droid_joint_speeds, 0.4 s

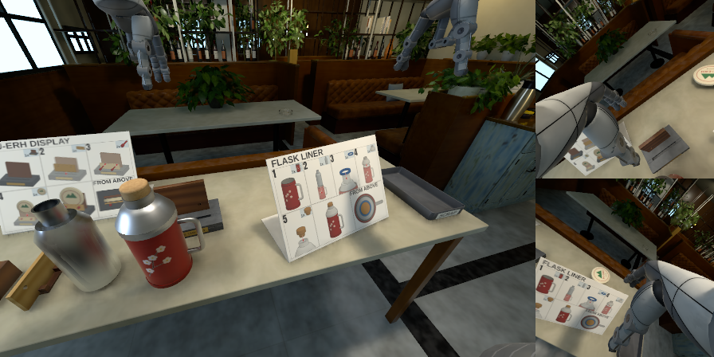R joints 103 99 -51 107 103 -98 37, 500 -444 489, 0 0 -100, 100 0 0, 104, tips 9 -10 133, 26 112 135, 7 113 135, -10 44 71. L joints 113 51 -63 93 86 -96 65, 658 84 464, 0 0 -100, -100 3 0, 92, tips 10 2 134, 26 -105 136, 6 -107 135, -11 -43 71. Torso joints 621. Base. Camera 141 -25 520, 81 -21 -55, -25 -97 0

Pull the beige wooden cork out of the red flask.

[0.00, 0.00, 0.00, 0.00, 0.00, 0.00, 0.00, 0.00, 0.000, 0.000, 0.000, 0.000, 0.000, 0.000, 0.000, 0.000, 0.000, 0.000, 0.000, 0.000, -0.24, 0.31, 0.24, 0.43, 0.20, 0.23, -0.42, 0.29, 0.003, -0.015, 0.001, 0.000, 0.020, 0.001, 0.000, 0.020, 0.000, 0.000, 0.000, 0.000, 0.000, 0.000, 0.000, 0.000]
